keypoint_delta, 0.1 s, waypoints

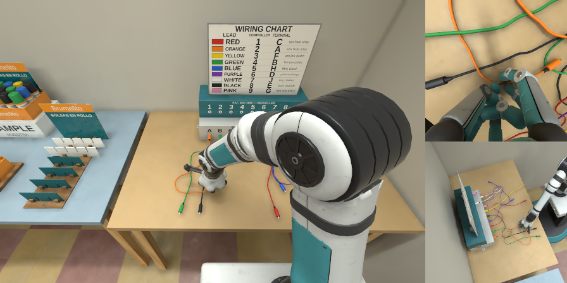R 1 700 438, 0 98 21, 95 -6 30, 24, tips 0 24 107, 22 -7 147, 14 20 147, 5 -10 126, 23 9 79. Base. Head 0 45. Camera 1557, 0 71 71, 100 0 0

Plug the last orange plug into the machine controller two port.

R500499499491501498507500503t500504492i501500501m500500499r507493488l498497514 B500500500 E498502
